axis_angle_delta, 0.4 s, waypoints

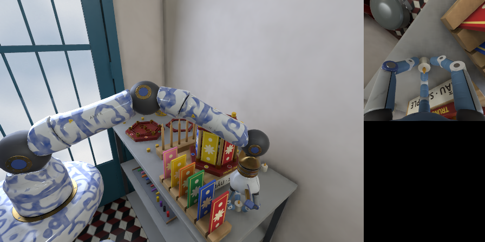R 448 -459 24, 0 1 -100, 7 100 1, 28, tips 0 -21 146, 19 11 146, -19 11 146. Base. Camera 8 -539 542, 72 53 -46, 60 -80 2

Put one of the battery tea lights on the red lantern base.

position: 0.0 0.0 0.3; gripper: 0.8; thumb: 0.0 0.4 0.1; index: -0.5 -0.3 0.0; middle: 0.5 -0.3 0.0
